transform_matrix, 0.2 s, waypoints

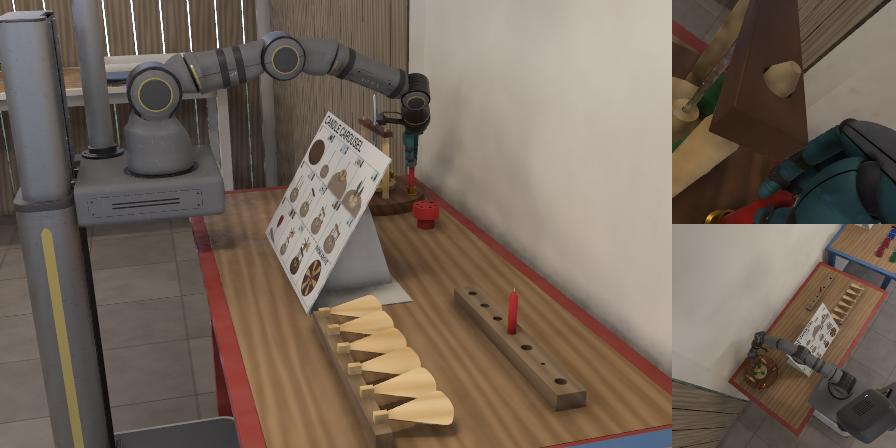R 644 135 107, 0 0 -100, 38 92 0, 6, tips 13 29 105, 20 47 106, 6 49 105. Base. Camera 47 -1565 594, 22 92 -34, 97 -24 -2
matrix: -0.925 0.381 0.004 0.644 0.381 0.925 -0.004 0.135 -0.005 -0.002 -1.000 0.107; gripper: 0.006; thumb: 0.013 0.029 0.105; index: 0.020 0.047 0.106; middle: 0.006 0.049 0.105
base: 0.000 0.000 0.000

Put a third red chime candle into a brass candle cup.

matrix: -0.925 0.381 0.004 0.644 0.380 0.925 -0.004 0.135 -0.006 -0.002 -1.000 0.102; gripper: 0.000; thumb: 0.014 0.039 0.102; index: 0.019 0.043 0.104; middle: 0.005 0.043 0.102
